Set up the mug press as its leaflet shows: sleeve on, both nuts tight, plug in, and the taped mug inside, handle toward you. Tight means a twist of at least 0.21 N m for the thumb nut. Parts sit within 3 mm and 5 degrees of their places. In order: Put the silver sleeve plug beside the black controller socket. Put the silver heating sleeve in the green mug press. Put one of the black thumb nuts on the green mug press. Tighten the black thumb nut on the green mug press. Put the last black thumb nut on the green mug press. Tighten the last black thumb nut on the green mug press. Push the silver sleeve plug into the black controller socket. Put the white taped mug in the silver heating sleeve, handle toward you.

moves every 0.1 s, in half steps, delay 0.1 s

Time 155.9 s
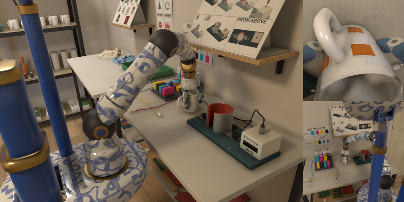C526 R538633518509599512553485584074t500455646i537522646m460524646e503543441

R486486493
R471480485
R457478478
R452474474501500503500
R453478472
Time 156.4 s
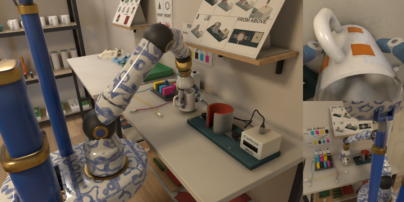C526 R531629515509599513552484584074t500455646i537522646m460524646e499538438

R467492482i460475479m544471478
R482508490
hold
R498502499
hold
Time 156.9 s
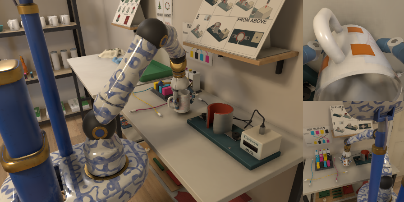C526 R525629511508599513553485584074t500455646i537522646m460524646e494533434

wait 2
R500502500
R500506500
R500508500
R498508499
R498508499
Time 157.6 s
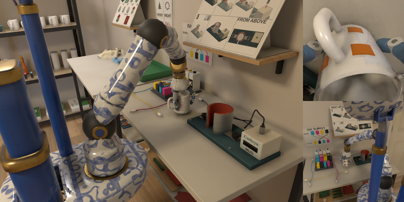C526 R525631511508599513553485584074t500455646i537522646m460524646e495534435

R500508500
R500508500
R498508499
R498508499
R500498500
